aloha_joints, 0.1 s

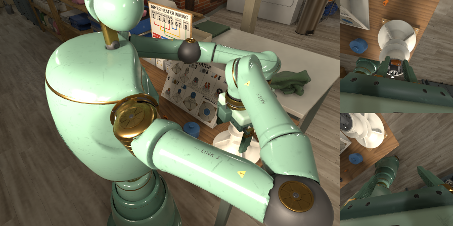R joints 112 64 -89 138 -112 117 -145, 310 -242 369, 0 0 -100, 0 -100 0, 110. L joints 90 -20 -91 22 132 -110 99, 533 -74 239, -18 -7 -98, 38 -92 0, 35. Torso joints 376. Base. Camera 14 -573 850, 23 69 -68, 93 -36 -5
[1.563, -0.342, -1.583, 0.384, 2.308, -1.921, 1.735, 0.32, 1.958, 1.125, -1.560, 2.413, -1.959, 2.040, -2.525, 1.00, 0.376, 0.000, 0.000, 0.000]

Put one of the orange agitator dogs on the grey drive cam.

[1.563, -0.346, -1.582, 0.375, 2.308, -1.922, 1.730, 0.38, 1.958, 1.126, -1.560, 2.413, -1.959, 2.040, -2.525, 1.00, 0.376, 0.000, 0.000, 0.000]
